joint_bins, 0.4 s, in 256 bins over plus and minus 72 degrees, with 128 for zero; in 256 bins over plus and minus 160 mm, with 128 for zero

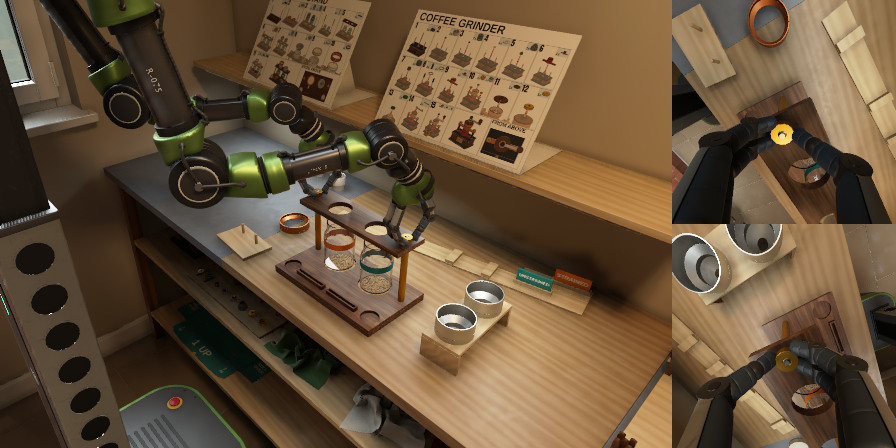R joints 31 6 95 7 -61 169, 511 -462 1020, 0 0 -100, -93 36 0, 15, tips 0 -16 145, 12 15 145, -12 19 147. L joints -44 20 76 -10 -57 -166, 511 -170 1022, 1 1 -100, 85 -53 0, 16, tips 0 17 145, 12 -16 146, -12 -16 146. Torso joints 844. Base. Camera -247 -1043 1623, 58 62 -52, 73 -68 0

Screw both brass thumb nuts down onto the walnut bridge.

129 128 128 132 127 121 29 128 118 132 128 134 130 128 138 132 127 128 127 123 127 136 30 128 137 131 128 121 131 128 121 131 128 128 128 128
